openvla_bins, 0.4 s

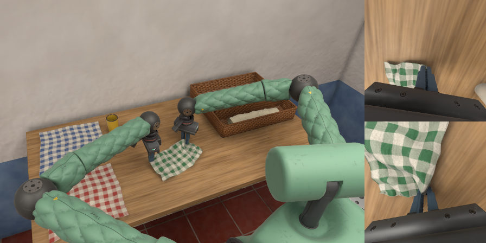R 15 96 1483, -3 78 63, -91 -28 30, 11. L -140 164 1342, -3 78 62, -39 -59 71, 2. Base. Camera 1019, 4 -78 -63

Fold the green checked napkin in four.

128 129 128 129 129 127 13 128 128 128 128 128 128 9 128 128 128
